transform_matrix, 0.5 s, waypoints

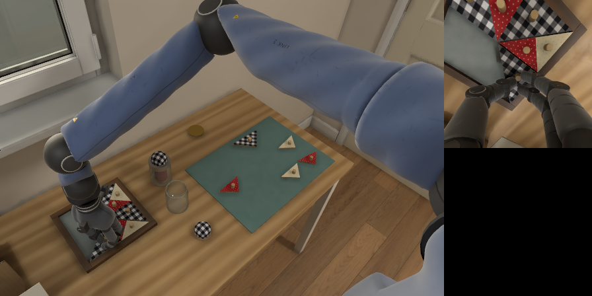R 742 -169 802, -1 0 -100, -97 -25 1, 2, tips 0 -13 177, 15 14 179, -15 9 177. Camera 266 100 1691, 29 -63 -72, -88 -47 6
matrix: 0.252 -0.968 -0.006 0.742 -0.968 -0.252 0.002 -0.169 -0.003 0.005 -1.000 0.802; gripper: 0.002; thumb: 0.000 -0.013 0.177; index: 0.015 0.014 0.179; middle: -0.015 0.009 0.177

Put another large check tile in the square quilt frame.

matrix: 0.252 -0.968 -0.006 0.741 -0.968 -0.252 0.001 -0.169 -0.003 0.005 -1.000 0.798; gripper: 0.008; thumb: 0.000 -0.017 0.177; index: 0.015 0.017 0.179; middle: -0.015 0.013 0.177
